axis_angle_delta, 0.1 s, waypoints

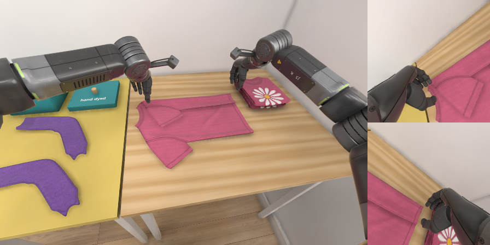R 690 -346 102, 0 0 -100, 100 -1 0, 33, tips 15 22 125, 21 70 126, 4 71 126, -12 71 122, -28 74 109. L 661 17 103, 0 0 -100, -100 0 0, 33, tips 15 -23 125, 21 -71 125, 4 -71 125, -12 -71 122, -28 -73 109. Base. Camera 166 -17 477, 67 -14 -73, -18 -98 3

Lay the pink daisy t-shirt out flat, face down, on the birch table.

right position: -2.1 -0.1 0.1; rotation: -0.07 1.00 0.01 3.7; gripper: 3.3; thumb: 0.0 0.0 0.0; index: 0.0 0.0 0.0; middle: 0.0 0.0 0.0; ring: 0.0 0.0 0.0; little: 0.0 0.0 0.0
left position: -2.9 -0.8 0.0; rotation: -0.05 1.00 -0.02 3.5; thumb: 0.0 0.1 0.0; index: 0.0 0.0 0.0; middle: 0.0 0.0 0.0; ring: 0.0 0.0 0.0; little: 0.0 0.0 0.0
base: 0.0 -0.1 0.0
